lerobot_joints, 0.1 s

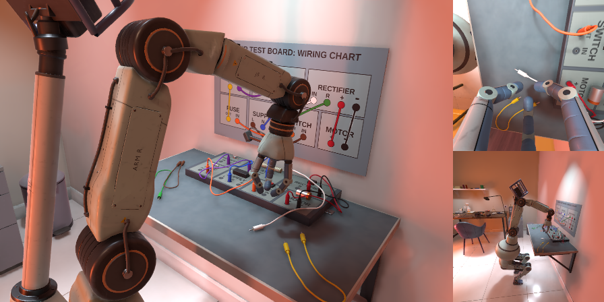R joints 14 -2 102 6 76 12, 383 -71 109, -15 8 -99, 87 -46 -17, 22, tips 0 -19 147, 17 10 147, -17 9 146. Torso joints 19. Base. Camera -260 -480 505, 71 61 -36, 65 -76 1
{"j1.pos": 14.1, "j2.pos": -2.4, "j3.pos": 102.2, "j4.pos": 5.9, "j5.pos": 75.9, "j6.pos": 12.1, "grip.pos": 16, "thumb_x.pos": 0.0, "thumb_y.pos": -18.9, "thumb_z.pos": 146.6, "index_x.pos": 16.8, "index_y.pos": 9.7, "index_z.pos": 146.7, "middle_x.pos": -16.6, "middle_y.pos": 9.3, "middle_z.pos": 146.4, "t1.pos": 19.2, "forward.pos": 0.0, "left.pos": 0.0, "turn_left.pos": 0.0}

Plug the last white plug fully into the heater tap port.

{"j1.pos": 14.9, "j2.pos": -2.1, "j3.pos": 107.7, "j4.pos": 5.8, "j5.pos": 71.8, "j6.pos": 7.8, "grip.pos": 16, "thumb_x.pos": 0.0, "thumb_y.pos": -18.8, "thumb_z.pos": 146.4, "index_x.pos": 16.4, "index_y.pos": 9.4, "index_z.pos": 146.1, "middle_x.pos": -16.5, "middle_y.pos": 9.2, "middle_z.pos": 146.4, "t1.pos": 19.2, "forward.pos": 0.0, "left.pos": 0.0, "turn_left.pos": 0.0}
